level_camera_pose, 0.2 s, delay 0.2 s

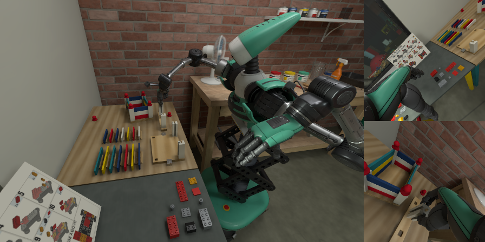R -126 496 1041, -1 100 0, -24 0 97, 24, tips 15 27 124, 24 66 125, 6 66 125, -10 40 60, -21 39 54. L 216 317 350, 0 100 -1, 100 0 6, 96, tips 15 12 123, 21 -106 124, 4 -106 125, -13 -107 122, -28 -104 102. Base. Camera 1385, 2 52 86, 100 -3 0
R469624510499600500476500597024t500500500i500500500m500500500r500500500l500500500 L554579337500600499600500506096t500500500i500500500m500500500r500500500l500500500 B500500500

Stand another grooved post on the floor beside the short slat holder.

R464616495501600500443500582009t501513497i499493498m499493497r500501498l500501498
